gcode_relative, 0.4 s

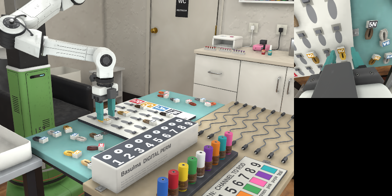R 660 -115 49, 0 0 -100, 1 -100 0, 50. Base. Camera 1502 -888 494, -60 73 -31, 77 64 2

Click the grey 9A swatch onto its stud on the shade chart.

G91 G1 X-1.5 Y-66.9 Z18.0 A-0.1 B-0.1 C6.3 S50.2
